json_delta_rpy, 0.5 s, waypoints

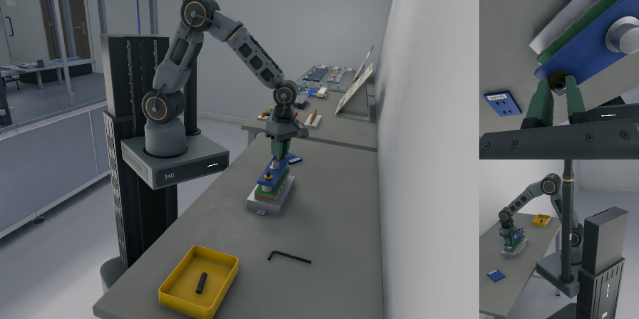R 386 241 114, 1 0 -100, 4 -100 0, 20. Base. Camera 1077 -474 520, -71 57 -41, 60 80 6

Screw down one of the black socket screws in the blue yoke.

{"arm": {"position": {"x": 11.0, "y": -4.2, "z": 0.3}, "rotation": {"roll": 0.1, "pitch": 0.1, "yaw": -0.1}, "grip": 0.20}, "base": {"forward": -0.3, "left": 0.0, "turn_left": 0.2}}
